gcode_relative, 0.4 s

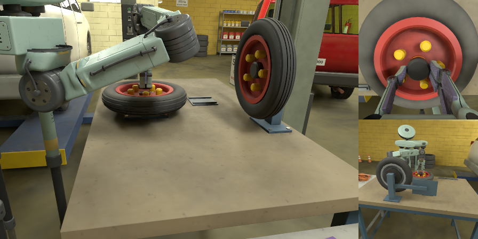R 392 356 126, 0 -1 -100, 32 -95 0, 54. Base. Camera 652 -634 357, -11 93 -35, 99 13 3

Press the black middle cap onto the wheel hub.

G91 G1 X-0.4 Y0.5 Z-3.8 A0.0 B0.0 C0.0 S43.2
